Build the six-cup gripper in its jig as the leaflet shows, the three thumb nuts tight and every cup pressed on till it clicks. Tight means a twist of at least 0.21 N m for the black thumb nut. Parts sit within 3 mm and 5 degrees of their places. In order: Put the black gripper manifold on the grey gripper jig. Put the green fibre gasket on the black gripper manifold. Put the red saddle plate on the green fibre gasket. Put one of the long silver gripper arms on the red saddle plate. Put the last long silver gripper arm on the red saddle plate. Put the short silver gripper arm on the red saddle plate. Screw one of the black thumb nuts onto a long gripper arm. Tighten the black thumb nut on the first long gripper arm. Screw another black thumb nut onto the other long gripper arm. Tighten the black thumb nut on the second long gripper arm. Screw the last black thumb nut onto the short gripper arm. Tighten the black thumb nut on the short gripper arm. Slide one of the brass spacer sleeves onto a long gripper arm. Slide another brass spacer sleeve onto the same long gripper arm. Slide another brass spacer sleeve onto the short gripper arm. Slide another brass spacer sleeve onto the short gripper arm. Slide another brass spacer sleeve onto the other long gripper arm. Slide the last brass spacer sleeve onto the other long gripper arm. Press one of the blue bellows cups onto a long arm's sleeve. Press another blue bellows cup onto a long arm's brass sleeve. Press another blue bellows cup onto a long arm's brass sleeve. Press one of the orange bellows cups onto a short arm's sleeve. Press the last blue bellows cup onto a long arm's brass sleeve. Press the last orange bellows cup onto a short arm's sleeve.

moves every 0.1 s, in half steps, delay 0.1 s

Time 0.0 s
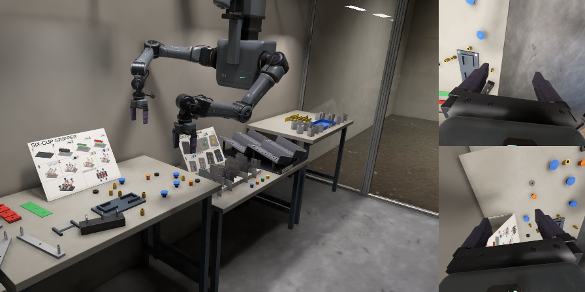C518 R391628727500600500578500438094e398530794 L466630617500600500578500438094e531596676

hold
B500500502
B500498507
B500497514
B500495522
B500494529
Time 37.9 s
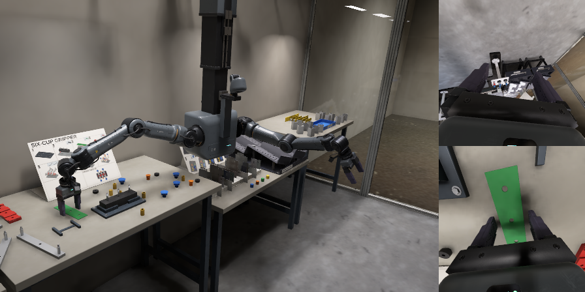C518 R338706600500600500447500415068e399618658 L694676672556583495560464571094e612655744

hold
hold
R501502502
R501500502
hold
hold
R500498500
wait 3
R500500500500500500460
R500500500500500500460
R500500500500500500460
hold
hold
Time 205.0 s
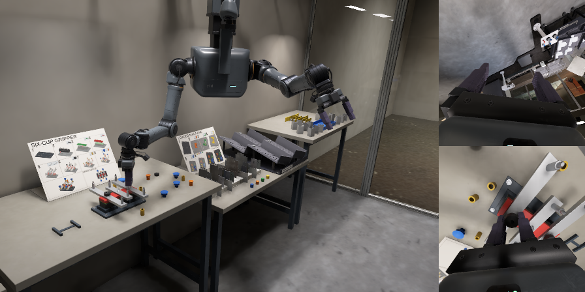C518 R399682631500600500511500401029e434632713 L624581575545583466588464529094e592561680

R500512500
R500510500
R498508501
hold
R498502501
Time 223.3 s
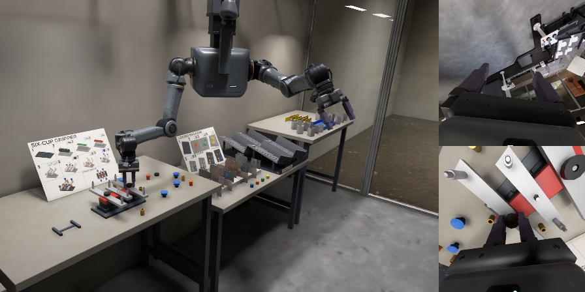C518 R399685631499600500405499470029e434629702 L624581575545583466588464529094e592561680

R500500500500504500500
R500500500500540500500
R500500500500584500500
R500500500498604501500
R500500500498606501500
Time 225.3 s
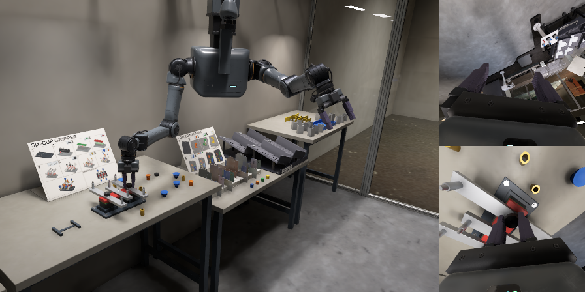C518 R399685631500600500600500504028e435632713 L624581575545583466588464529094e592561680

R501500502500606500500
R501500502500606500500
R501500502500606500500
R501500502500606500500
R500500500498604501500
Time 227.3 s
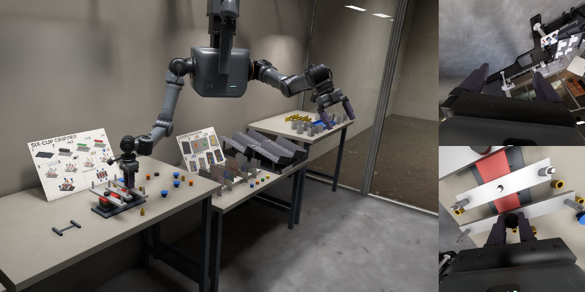C518 R399686631499600500447500585028e429629704 L624581575545583466588464529094e592561680

R498500501500524500500
hold
hold
R498500501500500500510
hold
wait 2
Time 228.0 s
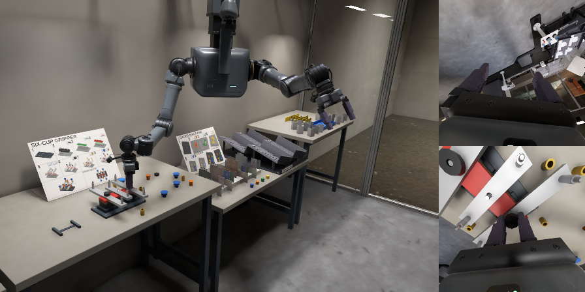C518 R399686631499600500465500594028e429628703 L624581575545583466588464529094e593561680

hold
R500500500
R502500499500478500500
R502500499500436500500
R500500500500404500500
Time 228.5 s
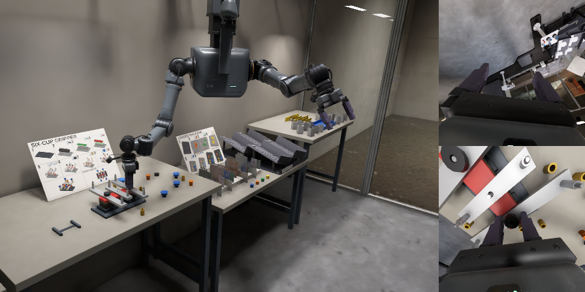C518 R399685631499600500445500584038e430629705 L624581575545583466588464529094e592561680

R500500500500394500500
R500500500500394500500
R500500500500392500500
R500500500500392500500
R500500500500394500500
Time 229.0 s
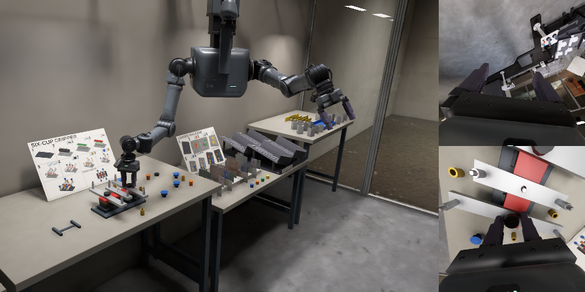C518 R399686631500600500400500505038e432631709 L624581575545583466588464529094e592561680

R500500500500394500500
R501500502500394500500
R501500502500394500500
R500500500500394500500
R499500498500394500500
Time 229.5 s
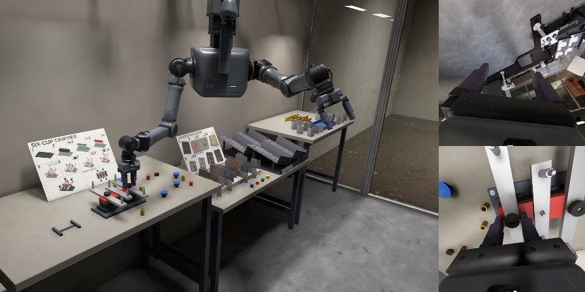C518 R399686631499600500444500417038e434632713 L624581575545583466588464529094e592561680

R499500498500394500500
R500500500500394500500
R500498500500394500500
R500498500502394499500
R500500500502392499500
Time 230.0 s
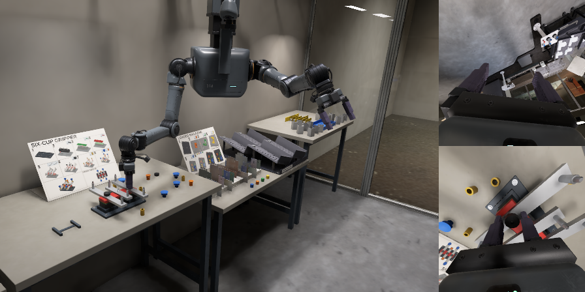C518 R399685631499600499542500409038e436633714 L624581575545583466588464529094e592561680

R500500500500392500500
R500500500500394500500
R500500500502394499500e499496480
R500500500500394500500
R500500500500394500500
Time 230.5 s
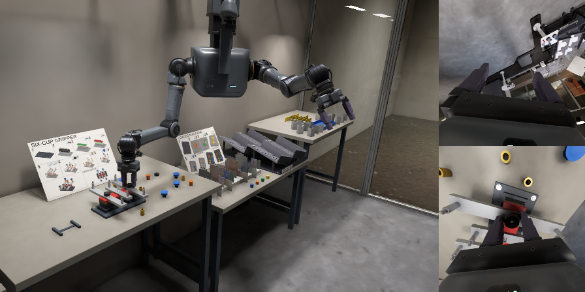C518 R399685631500600500600500490038e437632711 L624582575545583466588464529094e593561680

R501500502503394501500
R499498498501394502500
R499500498500394500500
R500500500502394499500e489488470
R500500500502394499500e492492475
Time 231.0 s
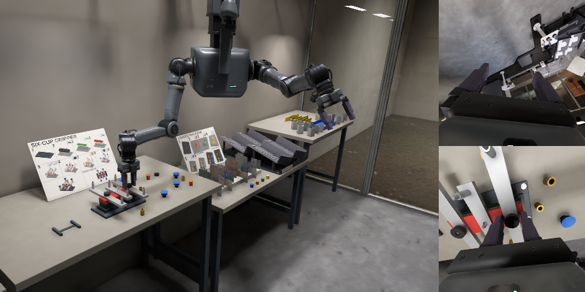C518 R399685631499600500551501586038e435630704 L624581575545583466588464529094e592561680

R499498498500394500500e498498492
R501500502502392499500e502500499
R501502502502392499500e500500500
R500500500500394500500e500500500
R500500500501394502500e500502500
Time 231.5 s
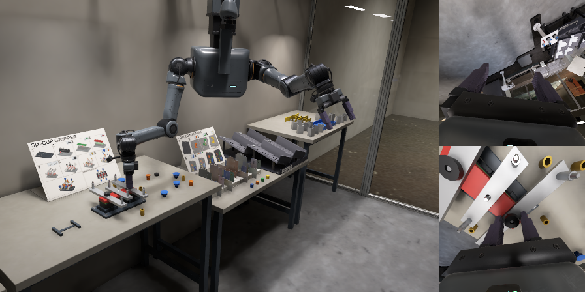C518 R399685631500600500461500592038e435629703 L624581575545583466588464529094e592561680

R500500500501392502500e500500500
R500500500500392500500e501500502
R500500500500392500500e500498500
R501500502500394500500e499498494
R500498500500394500500e497496490
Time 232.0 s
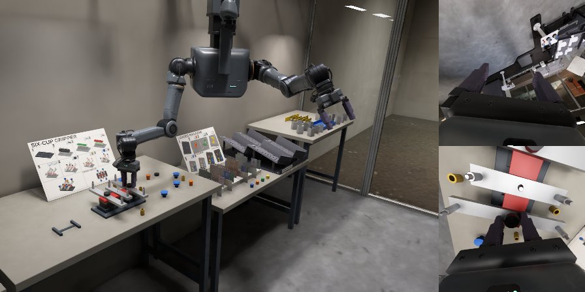C518 R399685631499600500401499514038e434629703 L624581575545583466588464529094e592561680

R499498498502414499500
R499500498502456499500
R500500500500488500500
hold
hold
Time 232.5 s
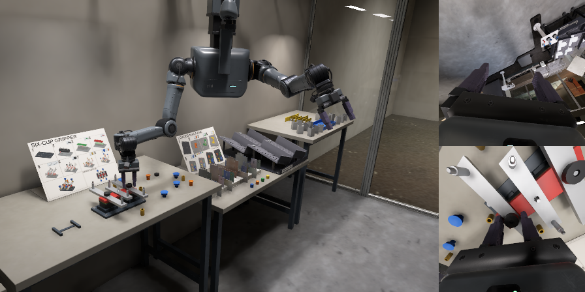C518 R399685631499600500407499464038e434628701 L624582575545583466588464529094e592561680

R499500498500502500462
hold
hold
hold
hold
